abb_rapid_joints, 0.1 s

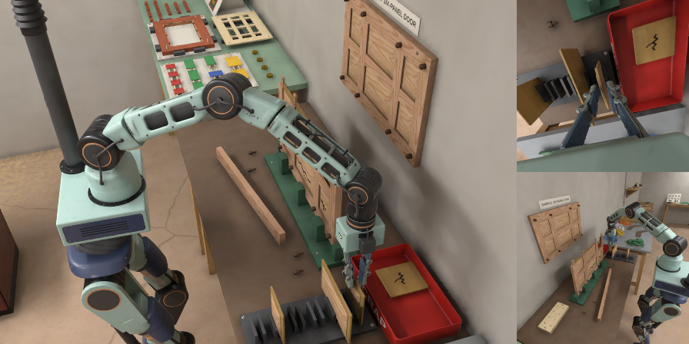R joints 21 59 -20 64 19 59 -135, 573 -344 913, 0 -3 -100, 100 6 0, 21. Torso joints 410. Base. Camera 199 -1180 1953, 14 77 -62, 98 -21 -5
MoveAbsJ [21.3,59.4,-20.2,63.6,18.5,59.1,-134.8], vmax, fine, tool0;
g_MoveTo 20.7;
Set_torso [409.6];
Set_base [0.0,0.0,0.0];

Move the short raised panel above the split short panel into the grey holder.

MoveAbsJ [21.3,59.3,-20.2,63.8,18.5,59.0,-134.8], vmax, fine, tool0;
g_MoveTo 24.0;
Set_base [-0.1,0.0,0.0];
